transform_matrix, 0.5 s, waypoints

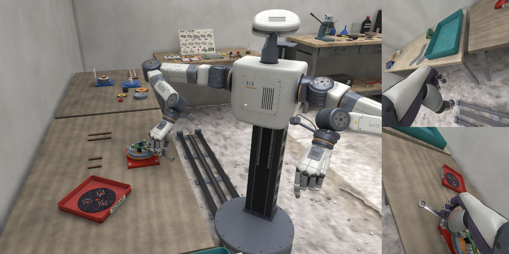R 428 -309 75, 3 -4 -100, 98 -20 4, 8, tips 15 35 125, 23 58 125, 7 58 125, -11 43 56, -22 42 51. L 499 270 163, 0 0 -100, -99 17 0, 32, tips 15 -14 124, 15 -79 126, 6 -43 74, -9 -40 66, -21 -39 60. Base. Camera 1263 345 705, -77 -47 -44, -52 86 -1
right matrix: 0.203 0.979 0.032 0.428 0.979 -0.202 -0.036 -0.309 -0.029 0.039 -0.999 0.075; gripper: 0.008; thumb: 0.015 0.035 0.125; index: 0.023 0.058 0.125; middle: 0.007 0.058 0.125; ring: -0.011 0.043 0.056; little: -0.022 0.042 0.051
left matrix: -0.172 -0.985 -0.001 0.499 -0.985 0.172 -0.002 0.270 0.002 0.001 -1.000 0.163; gripper: 0.032; thumb: 0.015 -0.014 0.124; index: 0.015 -0.079 0.126; middle: 0.006 -0.043 0.074; ring: -0.009 -0.040 0.066; little: -0.021 -0.039 0.060
base: 0.000 0.000 0.000

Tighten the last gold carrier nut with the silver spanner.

right matrix: 0.427 0.904 0.027 0.454 0.904 -0.426 -0.047 -0.320 -0.031 0.045 -0.999 0.074; gripper: 0.000; thumb: 0.017 0.054 0.118; index: 0.022 0.050 0.122; middle: 0.006 0.049 0.120; ring: -0.010 0.043 0.056; little: -0.021 0.042 0.051
left thumb: 0.015 -0.014 0.125; ring: -0.010 -0.040 0.066
